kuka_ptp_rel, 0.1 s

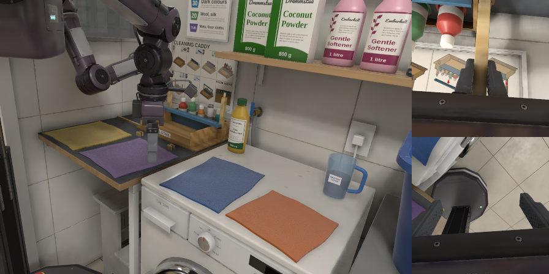R joints 95 56 -111 120 -74 -6 153, 384 -222 1044, 0 0 -100, 0 -100 0, 110. L joints 21 -11 54 100 16 -59 142, 491 578 1035, 55 45 -70, -64 77 0, 17. Torso joints 901. Base. Camera 367 -879 1321, 21 91 -35, 98 -19 8

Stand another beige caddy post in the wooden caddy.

R: PTP_REL {A1 0.14, A2 0.03, A3 0.07, A4 0.08, A5 -0.14, A6 0.13, A7 0.06}
L: PTP_REL {A1 -0.16, A2 0.05, A3 0.09, A4 -0.17, A5 -0.46, A6 0.17, A7 0.43}
L: GRIP(0.0)
SET_torso({t1 -1.1})
